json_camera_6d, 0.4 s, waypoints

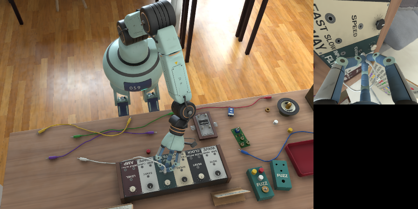R 37 252 1182, -26 94 21, -24 15 -96, 6, tips 0 -9 144, 11 4 145, -12 4 145. Base. Camera 1199, 1 -60 -80
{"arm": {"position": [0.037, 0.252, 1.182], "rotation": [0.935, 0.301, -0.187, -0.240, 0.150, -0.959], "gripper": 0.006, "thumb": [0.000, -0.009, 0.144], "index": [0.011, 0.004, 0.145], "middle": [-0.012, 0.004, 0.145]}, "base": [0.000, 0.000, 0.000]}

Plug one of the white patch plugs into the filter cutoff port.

{"arm": {"position": [0.036, 0.256, 1.185], "rotation": [0.935, 0.300, -0.187, -0.240, 0.149, -0.959], "gripper": 0.000, "thumb": [0.000, -0.007, 0.143], "index": [0.002, 0.003, 0.141], "middle": [-0.002, 0.003, 0.141]}, "base": [0.000, 0.000, 0.000]}
